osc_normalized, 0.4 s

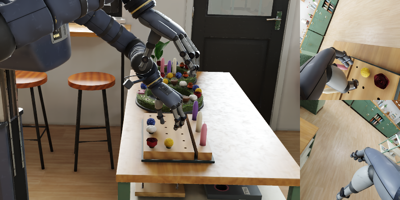R 501 -269 410, 0 0 -100, 100 0 0, 96, tips 15 -12 123, 21 106 124, 4 106 125, -13 107 122, -28 104 102. L 477 58 129, 9 19 -98, -90 44 0, 43, tips 15 -18 124, 23 -76 125, 6 -76 125, -10 -40 66, -21 -39 59. Base. Camera 603 -1109 640, -15 93 -34, 98 18 3

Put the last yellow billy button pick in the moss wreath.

[0.000, 0.000, 0.000, 0.000, 0.000, 0.000, -1.00, 0.000, 0.000, 0.000, 0.000, 0.000, 0.000, 0.000, 0.000, 0.000, 0.000, 0.000, 0.000, 0.000, 0.000, 0.000, 0.004, -0.036, -0.103, 0.000, 0.000, 0.000, 0.11, 0.000, 0.000, 0.000, 0.000, 0.000, 0.000, 0.000, 0.000, 0.000, 0.000, 0.000, 0.000, 0.000, 0.000, 0.000, 0.000, 0.000, 0.000]
